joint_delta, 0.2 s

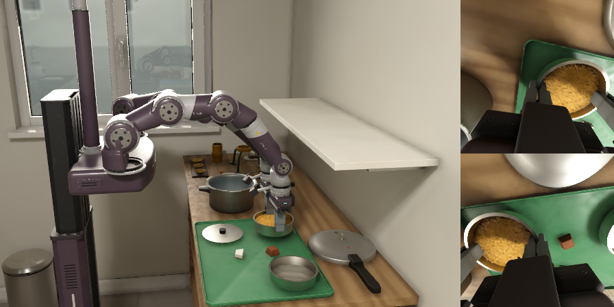R joints 1 63 14 67 0 36 -4, 562 -201 922, 2 0 -100, 4 -100 0, 7. L joints -27 78 4 46 0 51 28, 560 -66 922, 2 -1 -100, 1 -100 1, 8. Torso joints 842. Base. Camera 174 -1520 1601, 16 94 -29, 99 -16 0

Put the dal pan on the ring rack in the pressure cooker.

R501485498508494509511493 L501484500510498507507492 B500500500
